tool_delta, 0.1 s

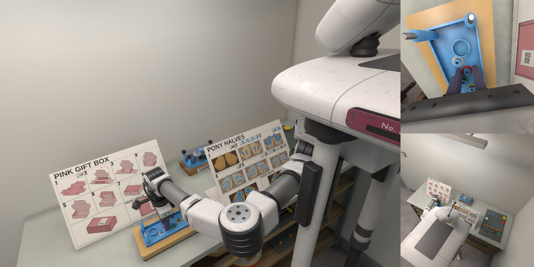R -197 695 598, 0 100 0, -49 0 87, 24. Base. Camera 730, -4 46 89, 100 9 0

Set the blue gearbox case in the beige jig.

R500500493500500500500 B500500500
